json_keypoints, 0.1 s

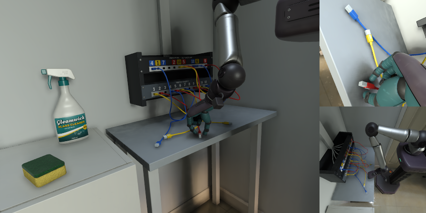R 389 135 798, 14 -26 -96, 87 49 0, 11, tips 15 29 125, 15 66 125, 7 43 74, -10 41 65, -21 40 59. Base. Camera -40 586 1031, 82 -53 -20, -56 -83 -8
{"arm": {"points": [372.1, 165.9, 912.8, 375.7, 127.2, 798.2, 402.5, 142.3, 798.1], "thumb": [14.9, 28.6, 124.7], "index": [15.4, 65.7, 125.0], "middle": [6.7, 43.2, 73.6], "ring": [-9.6, 40.8, 65.2], "little": [-21.0, 39.6, 59.1]}, "base": [0.0, 0.0, 0.000]}

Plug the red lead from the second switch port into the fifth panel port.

{"arm": {"points": [370.4, 154.4, 947.5, 368.0, 125.1, 830.1, 395.5, 139.6, 830.0], "thumb": [15.0, 28.7, 124.8], "index": [15.3, 65.4, 125.0], "middle": [6.6, 43.3, 73.3], "ring": [-9.6, 39.9, 66.1], "little": [-21.0, 39.1, 59.5]}, "base": [0.1, 0.0, 0.000]}
